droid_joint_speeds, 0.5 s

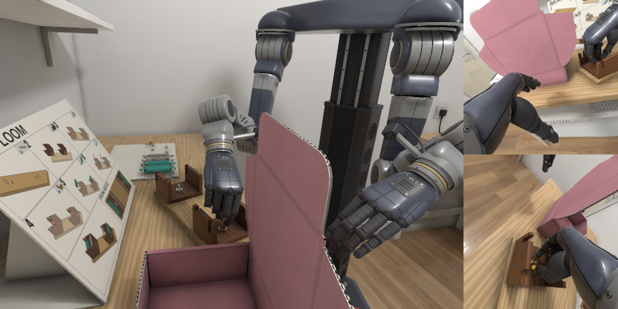R joints -17 28 -4 86 22 -81 -40, 507 19 57, 10 -5 -99, 47 88 1, 5, tips 6 32 124, 17 60 125, 7 43 73, -10 40 64, -21 39 58. L joints 35 7 0 114 45 -88 -31, 442 258 106, 18 -31 -93, -95 20 -25, 96, tips 15 12 123, 21 -106 124, 4 -106 125, -13 -107 122, -28 -104 102. Torso joints 578. Base. Camera 869 391 391, -67 -66 -34, -71 70 3

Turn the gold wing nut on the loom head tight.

[-0.05, -0.04, 0.00, 0.06, -0.16, 0.05, 0.27, 0.95, 0.000, 0.000, 0.000, 0.000, 0.000, 0.000, 0.000, 0.000, 0.000, 0.000, 0.000, 0.000, 0.000, 0.000, 0.000, 0.00, 0.00, 0.00, 0.00, 0.00, 0.00, 0.00, 0.00, 0.000, 0.000, 0.000, 0.000, 0.000, 0.000, 0.000, 0.000, 0.000, 0.000, 0.000, 0.000, 0.000, 0.000, 0.000, 0.000, 0.000, 0.000, 0.000]
